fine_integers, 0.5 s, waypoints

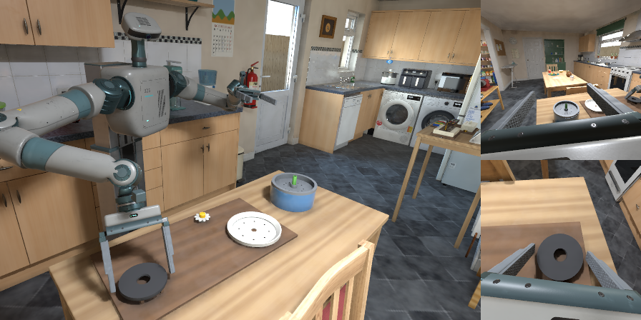R 557 -657 42, 40 -34 -85, -65 -76 -1, 128. L 586 172 349, 78 -62 -7, -61 -78 13, 128. Base. Camera 941 -1083 583, -31 87 -38, 93 36 6
55670,-65745,4152,26799,-10014,7578,12756,58603,17186,34938,19023,-5328,16908,12800,0,0,0

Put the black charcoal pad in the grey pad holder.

55670,-65745,4552,26800,-10012,7600,10105,58593,17201,34936,19011,-5324,16915,12800,-27,-18,-1
